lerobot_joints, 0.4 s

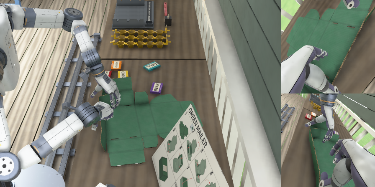R joints 6 48 -12 117 82 -62 -29, 446 -196 124, 2 29 -96, 55 79 25, 31, tips 16 14 110, 16 78 108, 6 44 75, -10 40 66, -21 39 59. L joints 73 22 -93 102 55 -70 53, 477 -14 85, -22 14 -96, -81 52 26, 96, tips 15 12 123, 21 -105 125, 4 -107 125, -13 -107 121, -28 -105 102. Torso joints 690. Base. Camera 408 -1395 1135, 14 79 -59, 98 -18 -1
{"right_j1.pos": 5.9, "right_j2.pos": 48.1, "right_j3.pos": -11.6, "right_j4.pos": 116.6, "right_j5.pos": 81.7, "right_j6.pos": -62.3, "right_j7.pos": -29.1, "right_grip.pos": 33, "right_thumb_x.pos": 16.5, "right_thumb_y.pos": 14.3, "right_thumb_z.pos": 109.9, "right_index_x.pos": 16.3, "right_index_y.pos": 77.6, "right_index_z.pos": 108.4, "right_middle_x.pos": 6.4, "right_middle_y.pos": 43.8, "right_middle_z.pos": 74.6, "right_ring_x.pos": -9.5, "right_ring_y.pos": 40.0, "right_ring_z.pos": 65.6, "right_little_x.pos": -21.2, "right_little_y.pos": 39.4, "right_little_z.pos": 59.3, "left_j1.pos": 72.5, "left_j2.pos": 22.3, "left_j3.pos": -93.4, "left_j4.pos": 102.1, "left_j5.pos": 54.8, "left_j6.pos": -70.1, "left_j7.pos": 52.8, "left_grip.pos": 100, "left_thumb_x.pos": 14.9, "left_thumb_y.pos": 12.1, "left_thumb_z.pos": 123.1, "left_index_x.pos": 20.9, "left_index_y.pos": -104.8, "left_index_z.pos": 124.5, "left_middle_x.pos": 3.9, "left_middle_y.pos": -106.5, "left_middle_z.pos": 125.2, "left_ring_x.pos": -12.7, "left_ring_y.pos": -106.5, "left_ring_z.pos": 121.3, "left_little_x.pos": -28.3, "left_little_y.pos": -104.7, "left_little_z.pos": 102.0, "t1.pos": 689.5, "forward.pos": 0.0, "left.pos": 0.0, "turn_left.pos": 0.0}

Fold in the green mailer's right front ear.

{"right_j1.pos": 0.5, "right_j2.pos": 44.4, "right_j3.pos": -4.7, "right_j4.pos": 107.2, "right_j5.pos": 102.9, "right_j6.pos": -66.6, "right_j7.pos": -59.5, "right_grip.pos": 26, "right_thumb_x.pos": 16.0, "right_thumb_y.pos": 17.3, "right_thumb_z.pos": 107.3, "right_index_x.pos": 16.2, "right_index_y.pos": 75.7, "right_index_z.pos": 107.0, "right_middle_x.pos": 6.4, "right_middle_y.pos": 43.8, "right_middle_z.pos": 73.5, "right_ring_x.pos": -10.5, "right_ring_y.pos": 40.0, "right_ring_z.pos": 65.6, "right_little_x.pos": -21.2, "right_little_y.pos": 38.4, "right_little_z.pos": 59.3, "left_j1.pos": 67.8, "left_j2.pos": 21.3, "left_j3.pos": -96.3, "left_j4.pos": 97.4, "left_j5.pos": 49.7, "left_j6.pos": -64.9, "left_j7.pos": 52.6, "left_grip.pos": 100, "left_thumb_x.pos": 15.6, "left_thumb_y.pos": 12.4, "left_thumb_z.pos": 123.0, "left_index_x.pos": 20.9, "left_index_y.pos": -106.2, "left_index_z.pos": 124.8, "left_middle_x.pos": 3.8, "left_middle_y.pos": -106.7, "left_middle_z.pos": 125.1, "left_ring_x.pos": -12.8, "left_ring_y.pos": -106.4, "left_ring_z.pos": 122.0, "left_little_x.pos": -28.3, "left_little_y.pos": -104.8, "left_little_z.pos": 102.1, "t1.pos": 689.4, "forward.pos": 0.0, "left.pos": 0.0, "turn_left.pos": 0.0}
